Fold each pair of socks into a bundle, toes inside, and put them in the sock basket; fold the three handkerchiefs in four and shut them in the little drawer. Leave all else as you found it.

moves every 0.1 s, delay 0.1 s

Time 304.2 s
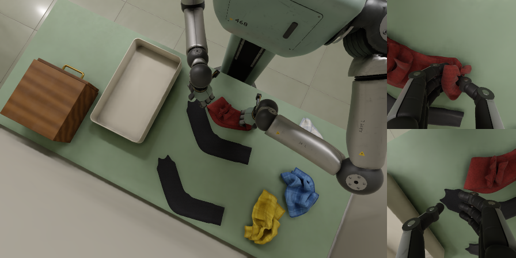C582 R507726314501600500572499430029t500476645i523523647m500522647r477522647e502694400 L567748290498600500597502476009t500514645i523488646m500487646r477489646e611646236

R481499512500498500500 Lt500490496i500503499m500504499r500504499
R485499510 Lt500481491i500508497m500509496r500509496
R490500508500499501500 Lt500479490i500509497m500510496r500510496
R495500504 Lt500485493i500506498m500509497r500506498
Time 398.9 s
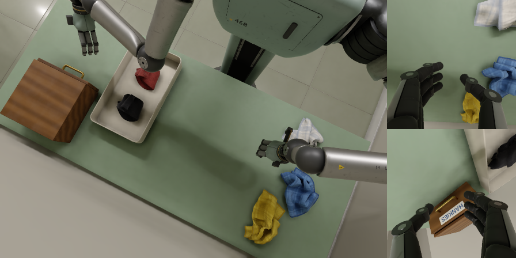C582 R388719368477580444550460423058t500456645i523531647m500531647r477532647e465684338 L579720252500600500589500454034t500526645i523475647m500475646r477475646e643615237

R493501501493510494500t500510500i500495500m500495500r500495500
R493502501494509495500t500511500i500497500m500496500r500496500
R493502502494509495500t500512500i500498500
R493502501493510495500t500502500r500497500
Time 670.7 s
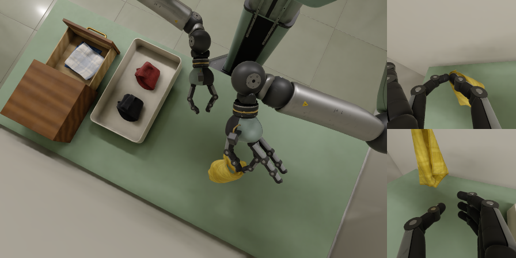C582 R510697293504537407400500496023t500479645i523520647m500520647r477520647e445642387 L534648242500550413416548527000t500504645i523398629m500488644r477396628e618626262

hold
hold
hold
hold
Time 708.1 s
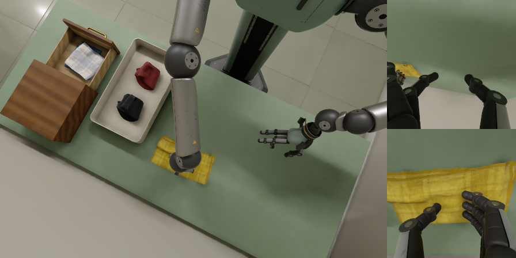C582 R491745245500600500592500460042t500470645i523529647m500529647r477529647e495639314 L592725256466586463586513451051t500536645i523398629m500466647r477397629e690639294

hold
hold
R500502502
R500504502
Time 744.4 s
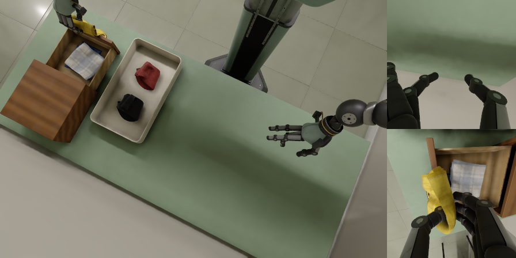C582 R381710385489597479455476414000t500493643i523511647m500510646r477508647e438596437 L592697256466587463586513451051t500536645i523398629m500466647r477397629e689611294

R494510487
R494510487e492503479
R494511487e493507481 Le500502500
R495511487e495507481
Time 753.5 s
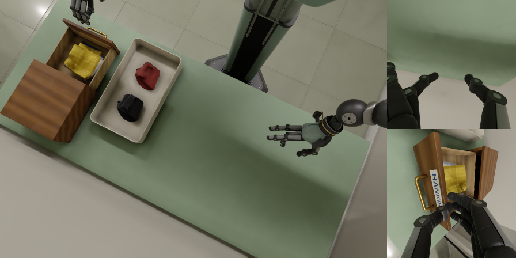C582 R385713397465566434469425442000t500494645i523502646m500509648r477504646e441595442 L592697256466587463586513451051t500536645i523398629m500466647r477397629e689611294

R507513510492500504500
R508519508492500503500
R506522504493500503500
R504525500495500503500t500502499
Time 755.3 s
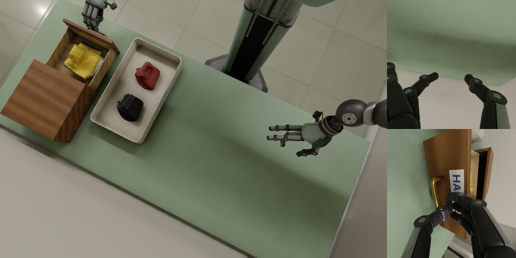C582 R387730399461553425475415453000t500494645i523502646m500509647r477504646e443630427 L592697256466587463586513451051t500536645i523398629m500466647r477397629e689611294

R498501496
R498501495
R499500496e500498502
R499499496e499497503
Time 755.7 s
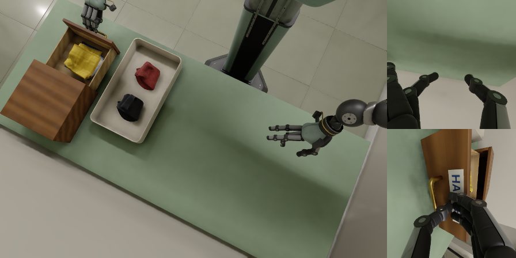C582 R386730397461553425475415453000t500494645i523502646m500509647r477504646e443630427 L592697256466587463586513451051t500536645i523398629m500466647r477397629e689611294

R498498496e498497500
R498499495e499498500
R498499495e500499501
R497500493t500503498e499499500
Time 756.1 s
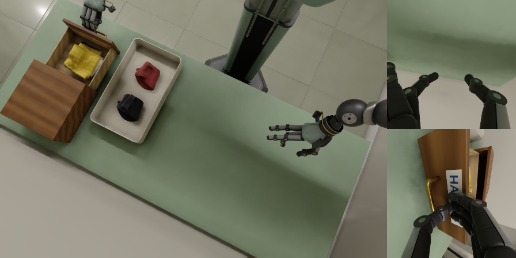C582 R386730396461553425475415453000t500493645i523502646m500507647r477504646e443629428 L592697256466586463586513451051t500536645i523398629m500466647r477397629e689611294

R496500491t500503498e499499499
R495500489t500503498e499499499
R495500489
R494500488m500501500
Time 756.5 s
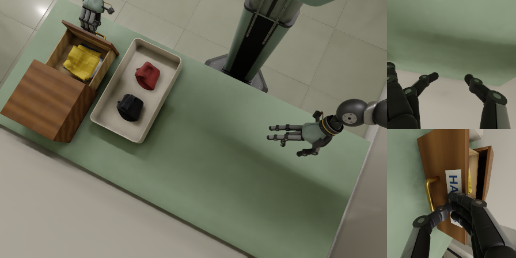C582 R384730393461553425475415453000t500493645i523502646m500506646r477504646e443628428 L592697256466586463586513451051t500536645i523398629m500466647r477397629e689611294

R494500486t500503498m500501500
R493500485
R493500484t500502499
R492500484t500502499
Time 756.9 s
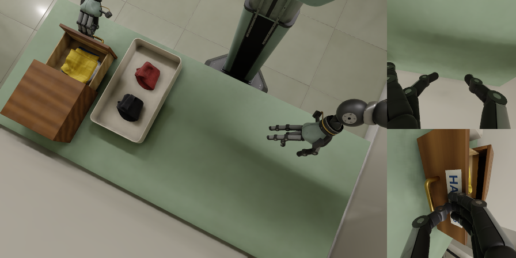C582 R382730389461553425475415453000t500492644i523502646m500506645r477504646e442628427 L592697256466586463586513451051t500536645i523398629m500466647r477397629e689611294

R492500483
R491500481
R491499481t500502499
R490499480m500502501
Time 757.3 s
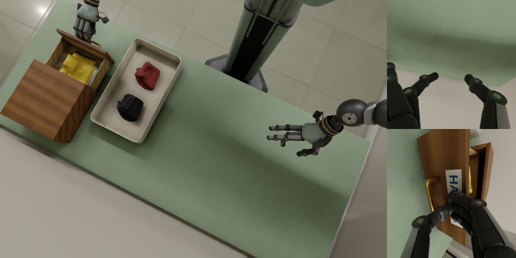C582 R379730382461553425475415453000t500492644i523502646m500506645r477504646e441628424 L592697256466586463586513451051t500536645i523398629m500466647r477397629e689611294

R490500480
R490500480t500502499
R491500481
R491499481
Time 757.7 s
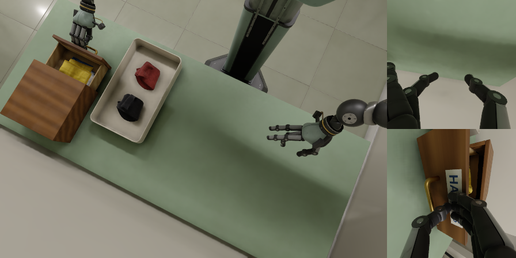C582 R375730375461553425475415453000t500492644i523502646m500506645r477504646e440628422 L592697256466586463586513451051t500536645i523398629m500466647r477397629e689611294

R490499480
R490499480
R490499481t500501499
R491500481m500503502
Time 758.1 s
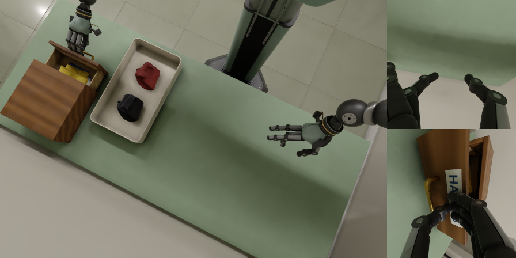C582 R371730368462553425475415453000t500491644i523502646m500506645r477504646e440629419 L592697256466586463586513451051t500536645i523398629m500466647r477397629e689611294

R491499482
R492499484
R492499485
R493499486
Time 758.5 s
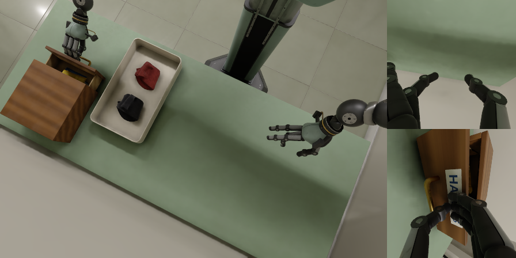C582 R368730362462553425475415453000t500491644i523502646m500505645r477504646e440631416 L592697256466586463586513451051t500536645i523398629m500466647r477397629e689611294

R493499486
R494499487
R495499489m500504502
R495499490e501506489
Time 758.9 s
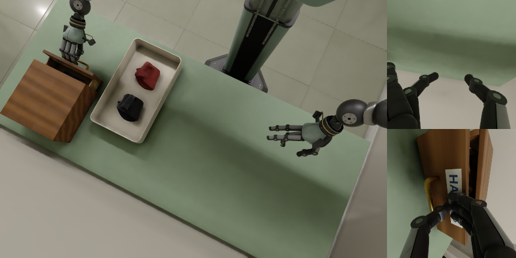C582 R366730357461553425475415453000t500491644i523502646m500505645r477504646e440632413 L592697256466586463586513451051t500536645i523398629m500466647r477397629e689611294

R495499490e501507489
R495499490e501505493
R496499491
R497499493
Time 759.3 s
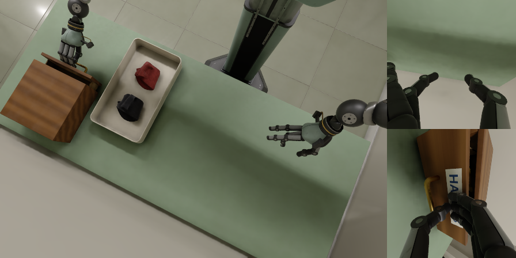C582 R364730355461553425475416453000t500491644i523502646m500505645r477504646e440634410 L592697256466586463586513451051t500536645i523398629m500466647r477397629e689611294

R498499494
R498499495t500501499m500505502
hold
R499499497
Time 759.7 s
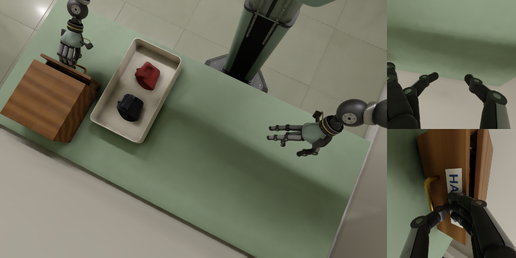C582 R364730353461553425475415453000t500490644i523502646m500505645r477504646e440634409 L592697256466586463586513451051t500536645i523398629m500466647r477397629e689611294

hold
R499499497
R498499495
R497499494
R497499493
R497499492t500502499
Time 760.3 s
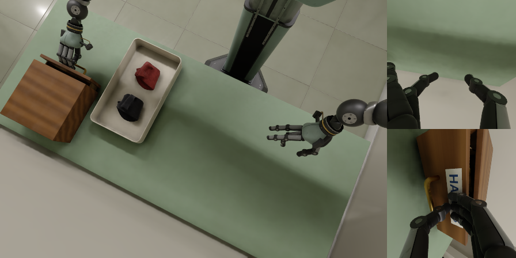C582 R363730353461553425475415453000t500490644i523502646m500505645r477504646e440635409 L592697256466586463586513451051t500536645i523398629m500466647r477397629e689611294

R496499492
R496499492
R497499493
R497499493
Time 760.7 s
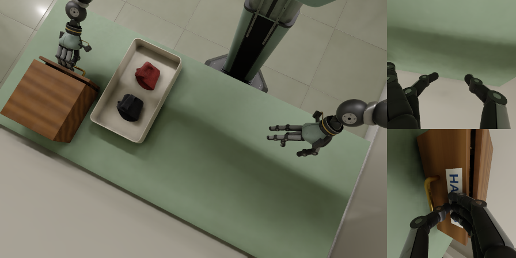C582 R362730351461553425475415453000t500490643i523502646m500505645r477504646e441636407 L592697256466586463586513451051t500536645i523398629m500466647r477397629e689611294

R497499493
R498499494
R498499494
R498499494
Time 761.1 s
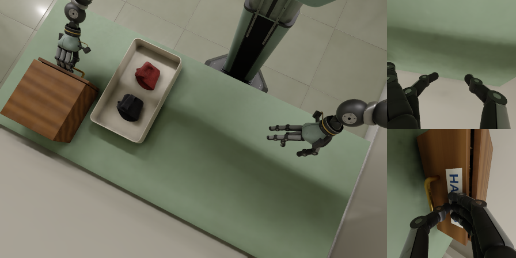C582 R361730349461553425475415453000t500490643i523502646m500505645r477504646e442637406 L592697256466586463586513451051t500536645i523398629m500466647r477397629e689611294

R498499495
R498499495
hold
hold
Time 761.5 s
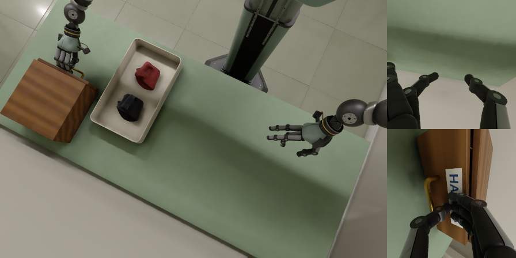C582 R361730348461553425475415453000t500490643i523502646m500505644r477503645e442638405 L592697256466586463586513451051t500536645i523398629m500466647r477397629e689611294

R499499497
R500498500t500494503i500508503m500512505r500508503
R503496504t500466508i500533507m500539509r500528507
R506494509t500439504i500559504m500555507r500552506
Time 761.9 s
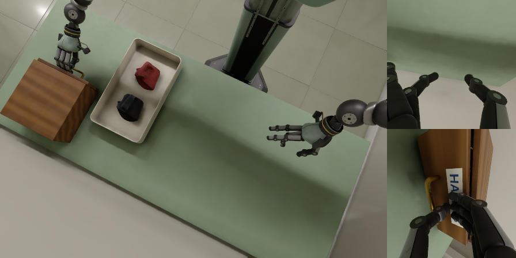C582 R361730349462554425475416452002t500488645i523505647m500507646r477506647e442638406 L592697256466587463586513451051t500536645i523398629m500466647r477397629e689611294

R508491513t500438497i500558500m500561502r500557501
R509492513t500440490i500559494m500559495r500555495
R509494510t500460487i500539490m500540490r500540490
R509492516501500499500t500486494i500515495m500515494r500516495
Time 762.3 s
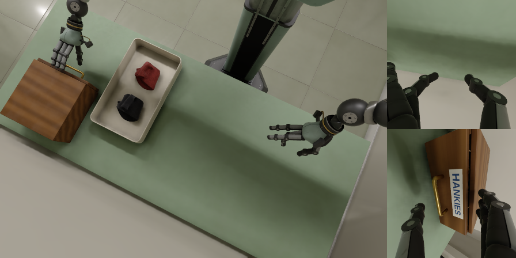C582 R365727354461553425475415453125t500428647i523568649m500570650r477566649e438630411 L592697256466586463586513451051t500536645i523398629m500466647r477397629e690611294

R511490518502500499500t500498499i500501499m500502498r500503498
R511488519503500499500t500503502r500497501
R512487517504500498500m500497500
R512486515504500498500t500502501i500499501
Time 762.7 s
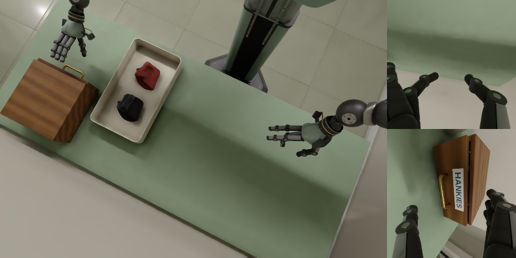C582 R369723362462556427474417450126t500421644i523575646m500576647r477574646e435620418 L592697256466586463586513451051t500536645i523398629m500466647r477397629e690611294

R511486514504500498500
R511486513504500497500t500501500
R511485513504500497500t500501500m500499500
R512484513504500498500
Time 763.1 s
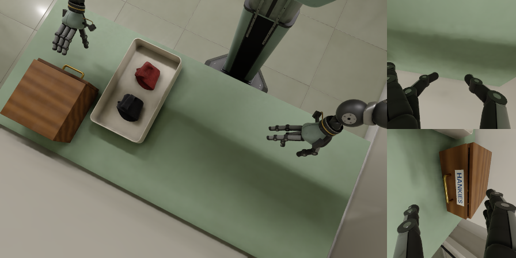C582 R374718368464562431471422445126t500424645i523574647m500575647r477574647e435608426 L592697256466587463586513451051t500536645i523398629m500466647r477397629e689611294

R512483513504499498500
R512483512504499498500
R512482511504500498500
R512482510504500498500
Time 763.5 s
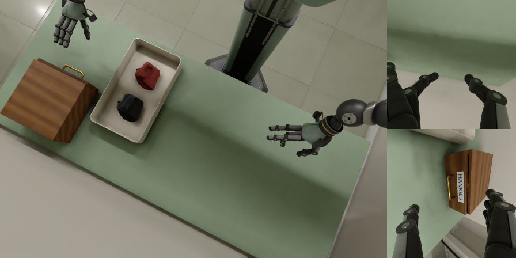C582 R379711373466567434469426440126t500424645i523574647m500573647r477574647e437597436 L592697256466586463586513451051t500536645i523398629m500466647r477397629e689611294

R512481509504500497500
R511481508504500497500
R510482507503500498500
R509485506503500499500
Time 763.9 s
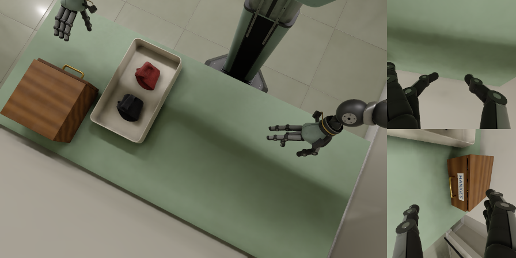C582 R383703377468572439466431436126t500424645i523574647m500573647r477574647e442588444 L592697256466587463586513451051t500536645i523398629m500466647r477397629e689611294

R507488504
R504494502501499499500
hold
R500499501500500500500
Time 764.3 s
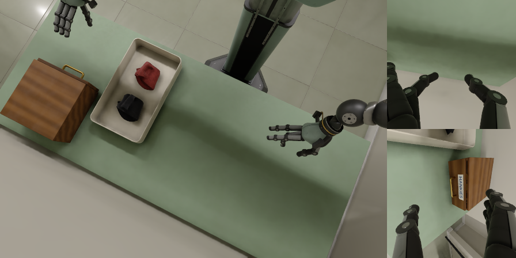C582 R386699378470574441466433434126t500424645i523574647m500573647r477574647e445584448 L592697256466586463586513451051t500536645i523398629m500466647r477397629e689611294

hold
hold
hold
hold
